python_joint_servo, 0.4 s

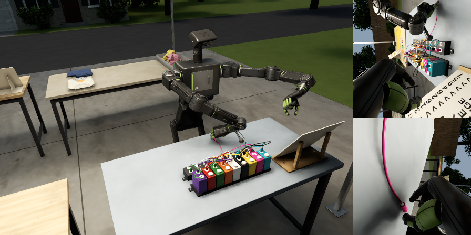R joints 78 -12 -117 54 113 -115 143, 340 -5 26, -68 1 -73, -2 -100 1, 15, tips 15 27 125, 15 69 126, 6 44 74, -10 40 66, -21 39 59. L joints 87 54 -74 57 133 -78 -129, 610 328 273, 65 -30 -70, 41 91 0, 13, tips 15 -27 124, 15 -67 125, 6 -44 74, -10 -40 66, -21 -39 59. Torso joints 463. Base. Camera 1524 -659 935, -83 27 -49, 33 94 -4
right.servo_j([1.366, -0.202, -2.043, 0.941, 1.970, -2.004, 2.498])
right.gripper.move(0.015)
right.move_thumb(0.015, 0.027, 0.125)
right.move_index(0.015, 0.069, 0.126)
right.move_middle(0.006, 0.044, 0.074)
right.move_ring(-0.010, 0.040, 0.066)
right.move_little(-0.021, 0.039, 0.059)
left.servo_j([1.515, 0.941, -1.297, 0.996, 2.327, -1.369, -2.259])
left.gripper.move(0.013)
left.move_thumb(0.015, -0.027, 0.124)
left.move_index(0.015, -0.067, 0.125)
left.move_middle(0.006, -0.044, 0.074)
left.move_ring(-0.010, -0.040, 0.066)
left.move_little(-0.021, -0.039, 0.059)
torso.move(0.463)
base.move(0.000, 0.000, 0.000)

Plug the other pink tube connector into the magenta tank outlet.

right.servo_j([1.328, -0.214, -2.037, 0.905, 1.921, -2.001, 2.478])
right.move_index(0.016, 0.069, 0.126)
right.move_ring(-0.010, 0.040, 0.065)
right.move_little(-0.021, 0.038, 0.058)
left.servo_j([1.530, 0.944, -1.330, 0.996, 2.347, -1.360, -2.267])
left.move_index(0.015, -0.066, 0.125)
torso.move(0.464)
